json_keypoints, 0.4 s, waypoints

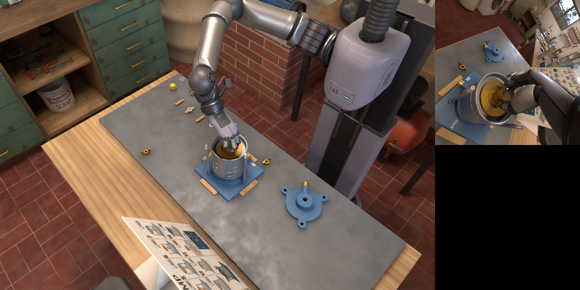R 474 -123 1018, -1 -2 -100, 10 99 -2, 17, tips 12 25 104, 20 55 105, 5 54 105, -8 34 52. Base. Camera 883 305 1755, -41 -47 -78, -73 68 -3
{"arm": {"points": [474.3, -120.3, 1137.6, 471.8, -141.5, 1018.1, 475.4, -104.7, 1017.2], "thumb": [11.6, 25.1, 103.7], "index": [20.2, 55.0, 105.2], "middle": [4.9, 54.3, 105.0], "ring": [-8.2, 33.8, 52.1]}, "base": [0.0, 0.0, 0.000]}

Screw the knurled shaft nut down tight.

{"arm": {"points": [471.9, -120.0, 1137.9, 462.9, -126.9, 1018.0, 480.8, -114.6, 1017.9], "thumb": [14.3, 38.6, 99.6], "index": [19.1, 45.9, 102.9], "middle": [4.9, 46.3, 101.8], "ring": [-8.2, 33.8, 50.1]}, "base": [-0.2, 0.1, 0.000]}
